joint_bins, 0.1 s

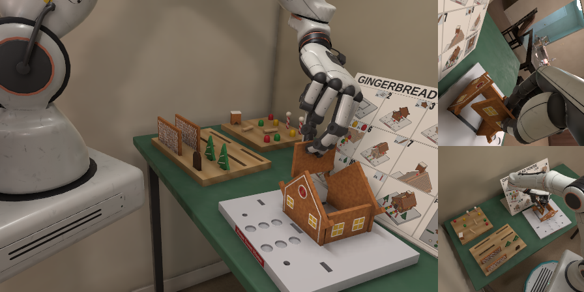R joints 21 31 96 -70 103 73, 446 -297 946, -39 12 -91, -47 -88 8, 3, tips 21 54 176, 34 78 178, 8 79 178, -14 60 80, -31 59 72. Torso joints 523. Base. Camera -154 -515 1181, 74 55 -37, 61 -80 3

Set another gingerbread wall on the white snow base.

128 130 127 128 128 129 0 128 128 128 128 128 128 128 128 128 128 128 128 128 128 128 128 128 128 128
